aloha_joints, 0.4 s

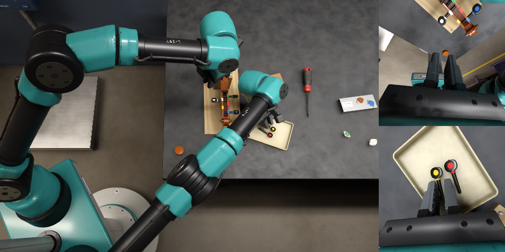R joints -15 82 19 127 -89 98, 830 -42 27, 12 -54 -83, -98 -21 0, 12. L joints -18 40 74 -9 76 23, 681 124 234, -12 -15 -98, 2 -99 15, 13. Camera 399 -198 1041, 17 27 -95, 85 -53 0
[-0.308, 0.706, 1.288, -0.158, 1.324, 0.396, 0.14, -0.269, 1.439, 0.338, 2.217, -1.545, 1.719, 0.13]

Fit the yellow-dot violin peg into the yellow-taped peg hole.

[-0.307, 0.706, 1.288, -0.158, 1.324, 0.396, 0.14, -0.269, 1.436, 0.346, 2.216, -1.532, 1.709, 0.00]
